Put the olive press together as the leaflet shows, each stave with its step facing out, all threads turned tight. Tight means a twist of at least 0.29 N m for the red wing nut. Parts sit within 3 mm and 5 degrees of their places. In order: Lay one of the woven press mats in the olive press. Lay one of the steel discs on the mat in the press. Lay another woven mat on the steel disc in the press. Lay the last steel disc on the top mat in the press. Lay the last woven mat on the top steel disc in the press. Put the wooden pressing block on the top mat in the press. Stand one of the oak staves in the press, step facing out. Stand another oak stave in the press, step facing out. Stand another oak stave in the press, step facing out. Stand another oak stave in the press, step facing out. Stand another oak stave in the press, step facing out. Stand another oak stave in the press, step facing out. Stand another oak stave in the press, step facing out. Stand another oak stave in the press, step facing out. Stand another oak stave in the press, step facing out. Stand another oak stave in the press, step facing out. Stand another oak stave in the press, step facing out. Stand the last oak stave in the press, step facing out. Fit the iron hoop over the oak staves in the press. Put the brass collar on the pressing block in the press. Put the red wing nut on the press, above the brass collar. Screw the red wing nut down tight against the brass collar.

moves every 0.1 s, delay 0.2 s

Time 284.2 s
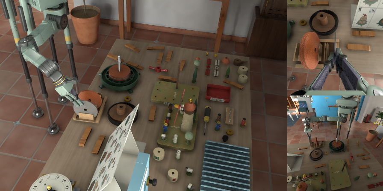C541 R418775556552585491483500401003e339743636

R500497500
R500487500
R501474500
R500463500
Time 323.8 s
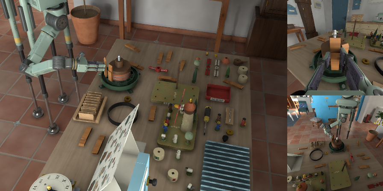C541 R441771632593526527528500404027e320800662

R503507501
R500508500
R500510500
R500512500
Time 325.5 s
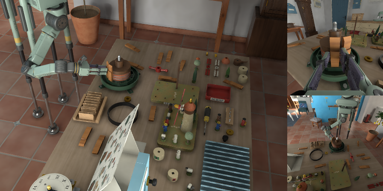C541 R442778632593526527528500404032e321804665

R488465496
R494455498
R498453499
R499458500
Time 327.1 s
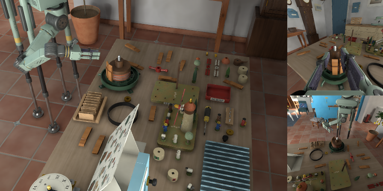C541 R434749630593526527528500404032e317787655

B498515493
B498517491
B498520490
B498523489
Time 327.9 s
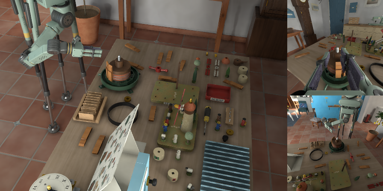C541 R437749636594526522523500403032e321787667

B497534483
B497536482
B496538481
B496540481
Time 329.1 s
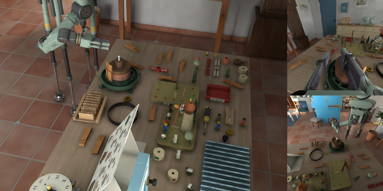C541 R448749657597526504505500400032e341787709

B496545478
B496545478
B497543478
B497543479
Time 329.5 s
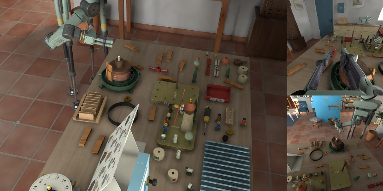C541 R453749663597526499499500400032e347787720

B496543479
B496542480
B496540480
B497538481
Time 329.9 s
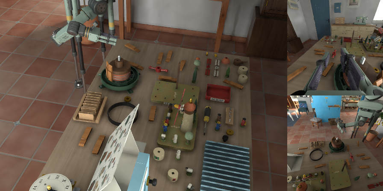C541 R458749669596526492492500400032e357787733

B497537481
B497534483
B496532484
B497530485
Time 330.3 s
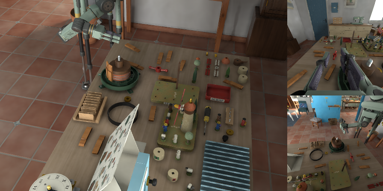C541 R463749674596526487486500401032e366787744

B497529486
B498526488
B498523489
R500500500 B498520490
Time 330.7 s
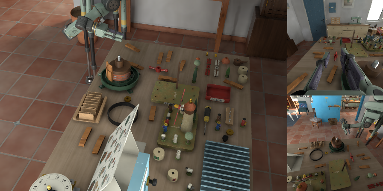C541 R467749678595526483482500402032e373787752

B498517491
B498515492
B499512494
B499509496
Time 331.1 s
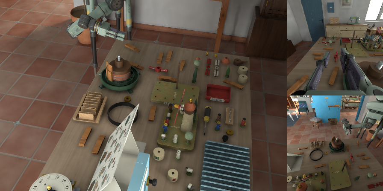C541 R470749681595526480479500402032e379787758

B499506497
B500503498
B500502499
B500503499
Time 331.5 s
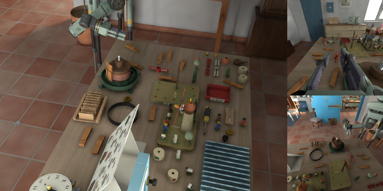C541 R471749682594526479478500402032e381787760

B500506497
B501509496
B501511495
B501514493
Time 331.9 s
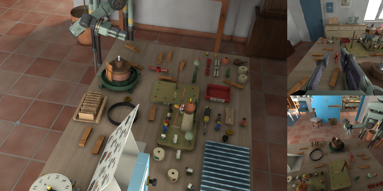C541 R472749682594526478477500403032e383787761

B501517491
B501520490
B501522489
B502524488
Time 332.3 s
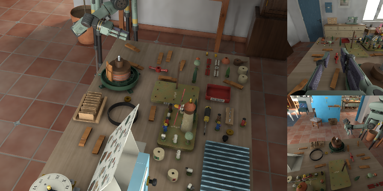C541 R474749683594526476475500403032e386787763

B502527487
B502529486
B502532485
B502533484
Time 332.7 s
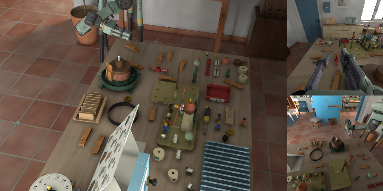C541 R478749684593526472471500404032e393787767

B502536482
B503536482
B503538482
B503540480
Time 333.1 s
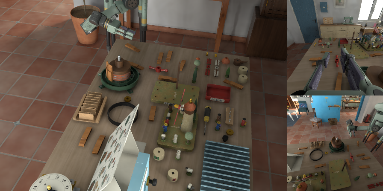C541 R484749685591526468467500406032e403787773

B503542479
B503543479
B503542480
B503543479
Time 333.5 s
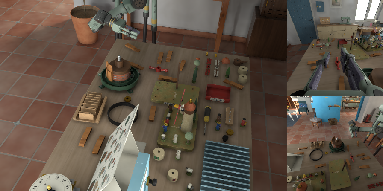C541 R491749686589526462461500408032e415787779

B504545478
B504546477
B504546477
B503545478
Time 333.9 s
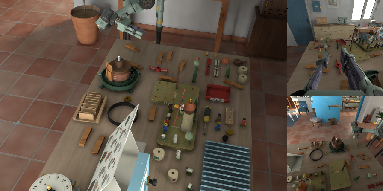C541 R500749687586526456454500411032e433787785

B503545478
B503544478
B504545478
B504545478
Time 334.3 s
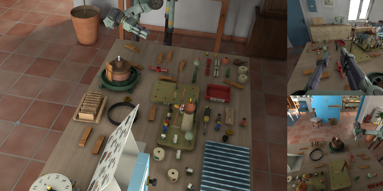C541 R507749687583526451449500414032e444787789

B503543479
B503542479
B503540480
B503540481
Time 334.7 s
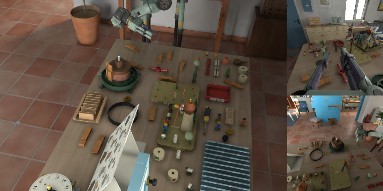C541 R515749687580526445443500418032e459787792

B502538482
B502536482
B503534483
B503533484
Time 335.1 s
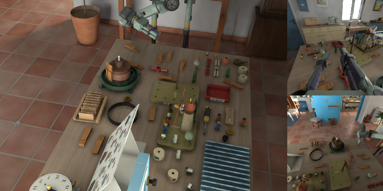C541 R522749686576526441439500421032e472787795

B502531485
B502528486
B502526487
B501524488
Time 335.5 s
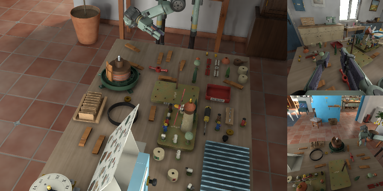C541 R528749685573526437435500424032e486787796

B501521490
B501519491
B501516492
B501514493
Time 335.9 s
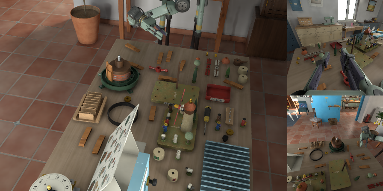C541 R532749684571526435432500426032e492787797

B501511495
B501508496
B500505497
hold
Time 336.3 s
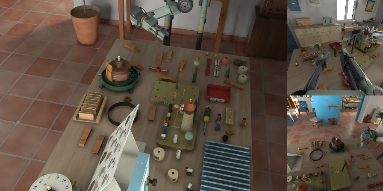C541 R534749684570526433431500428032e497787797

hold
hold
R504508492505496505504
R508517483510492511500
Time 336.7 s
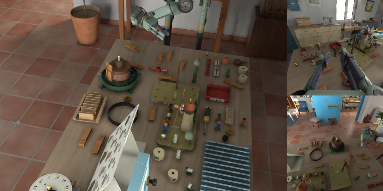C541 R534749684570526433431500428032e498787797

R512526474515489518500
R514532470518487524500
R516534469519487528500
R515536468519488531500
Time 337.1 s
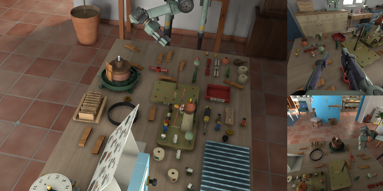C541 R538757675570550449441500419036e493776788

R511539466518490532500
R508541465517490532500
R504541462516489533500
R500537461514488532500
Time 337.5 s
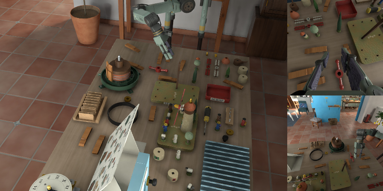C541 R544776659539590482459500409036e498747754

R498529466510489529500
R498524472507490526500
R498522483504493517500
R499522493501497507500
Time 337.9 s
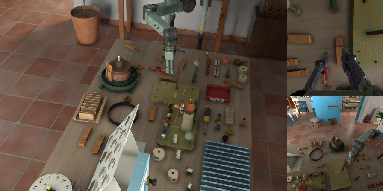C541 R544788646503600501473501404036e513738733

R499515498
R500506500
hold
hold
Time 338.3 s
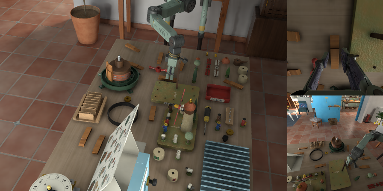C541 R544795642492600503477501403036e520738726

R501508500
R502515501500499500481
R501512501
R500504500
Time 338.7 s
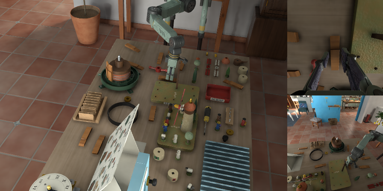C541 R544797643492600502477501403036e519739727

hold
hold
hold
hold
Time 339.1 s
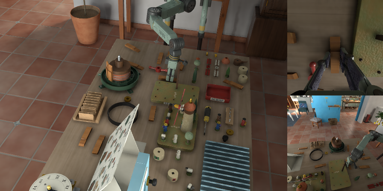C541 R544799643492600502478501402028e519740727

hold
R500498500
R500488500
R499475501500500499500
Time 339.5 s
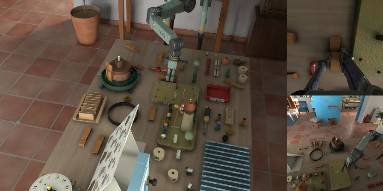C541 R544799643492600502478501402027e519740727

R493466509499499492500
R486464518499498483500
R475470525497499474500
R465478528495501468500
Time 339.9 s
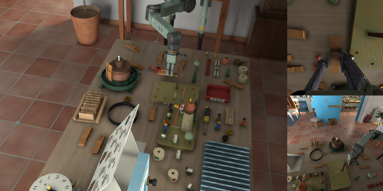C541 R541786647504600501480502402027e514736732

R455483525492504466500
R448485520490507468500
R446485518488510471500
R445484518487513473500
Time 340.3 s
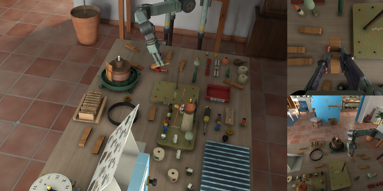C541 R523777657549587490476502403027e500747750

R447481521486516476500
R450479523486518478500
R452477525485521480500
R452478524483524481500
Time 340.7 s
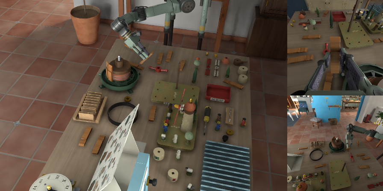C541 R500769665571559461454496411027e493759768

R450483520483527482500
R449491513485528484500
R446502505487529487500
R446510498489529489500
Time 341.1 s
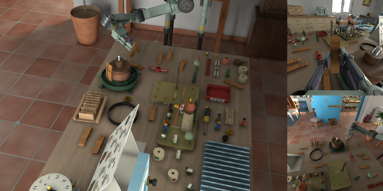C541 R481762673563530428426494433027e492771784

R457517491492523492500
R471520485495517495500
R485519482497510498500
R496516483499505499500
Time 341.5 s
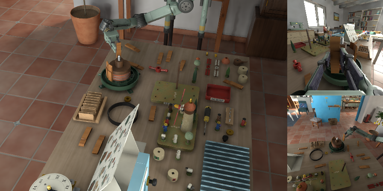C541 R461767671535511407406499465027e497786793

R502510489
R502504495
R501500499
hold
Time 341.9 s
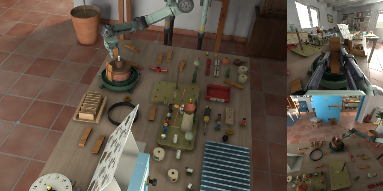C541 R458772665528508404404500472027e499790790

hold
hold
R502501495
R503503490
R502506491
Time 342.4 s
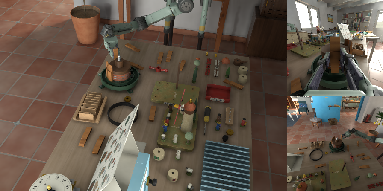C541 R458772665528508404404500472027e499790790

R500507497
R500509500
R500510500
R500512500
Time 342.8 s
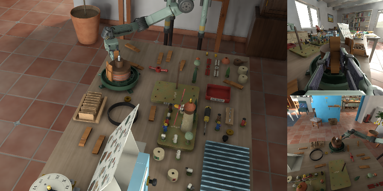C541 R459775662528508404404500472027e499790788

R500512500
R500507500
hold
hold
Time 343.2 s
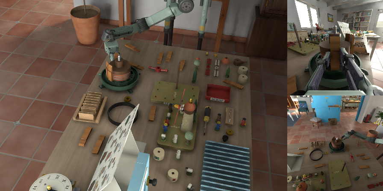C541 R459780662528508404404500472027e501793788

R500500500500500500510
R500500500500500500505
hold
hold
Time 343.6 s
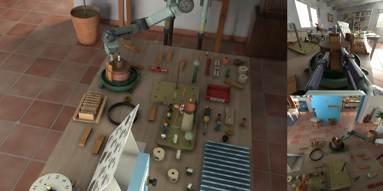C541 R459780662528508404404500472031e501793788

R499500503
R498498509
R498495518501500500500
R499490526503498499500
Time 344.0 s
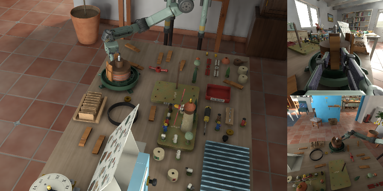C541 R459780663528508404404500472032e501793788

R511487529510493497504
R531485529519487494500
R546487527527483493500
R551493523531483493500
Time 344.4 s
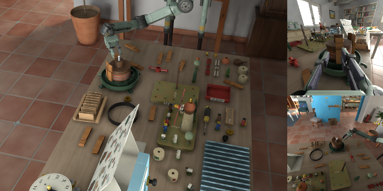C541 R465774676538521410407510463036e497787798

R555501519535485495500
R557509515536488499500
R559513511537492503500
R559516509537497506500
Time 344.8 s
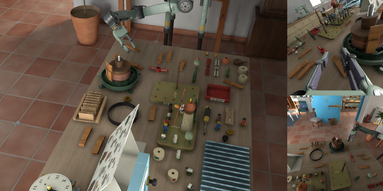C541 R484774684555552435416533456036e492773800

R557516510537502507500
R556513512536506508500
R552510514534509510500e501449473
R552508516535510511500
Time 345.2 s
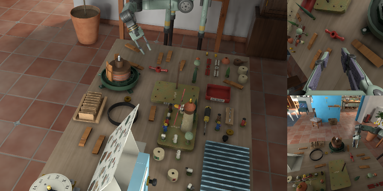C541 R509780689549583473413544477036e489754795

R550507517534510512500
R550508515533509514500
R546510513529508516500
R539513509524507517500
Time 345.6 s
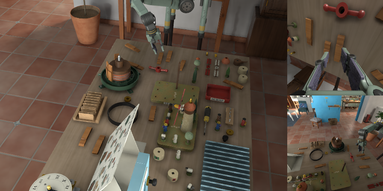C541 R531784697530594512405529510036e491733780

R526517505516504513500
R515520502509502508500
R505516501
R501508501
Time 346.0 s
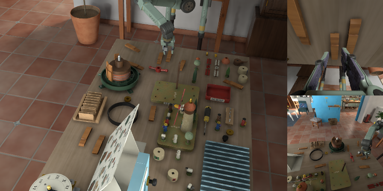C541 R545791701511591540403502523036e500723759

R501502500500500500500
hold
hold
R499509500
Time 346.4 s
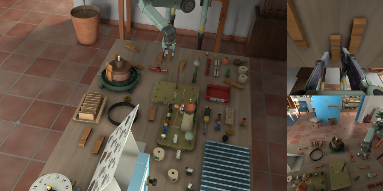C541 R546794701510591541403500524036e501724756

R498517500500499500481
R499513500
hold
R500500500
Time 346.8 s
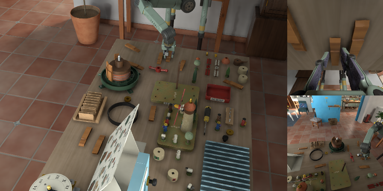C541 R546799701510591541403500523029e500727755

hold
hold
R500498500
R500487500
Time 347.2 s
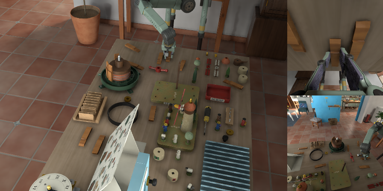C541 R546799701510591541403500523027e500727755

R498474500499500501500
R487464497494502505500
R475460494487504511500
R463465490480506516500e496478535
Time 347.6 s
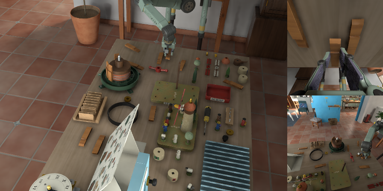C541 R545791700508592539403499524027e501724756

R455471485475508520500e489496538
R455478480471508520500e488505537
R458482476469507519500e489510534
R460483475468507518500e490514532
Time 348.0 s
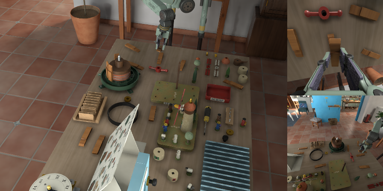C541 R528776695487599507408485536027e499715770

R461484474467507516500e491515532
R458484472466506515500
R455485470466506515500
R455489466467508515500
